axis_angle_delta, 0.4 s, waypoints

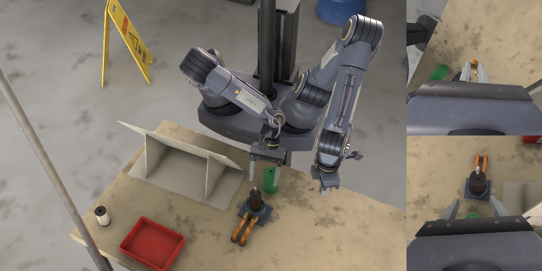R 360 120 941, 55 4 -83, 8 -100 0, 73. L 381 323 1014, 0 1 -100, 88 47 0, 15. Base. Camera 1262 407 2247, -58 -32 -75, -39 92 -9

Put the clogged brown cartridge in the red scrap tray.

right position: 5.1 -0.5 -3.0; rotation: 0.01 -0.14 -0.99 8.2
left position: 0.0 0.1 0.0; gripper: 0.0
base: 0.0 0.0 0.0
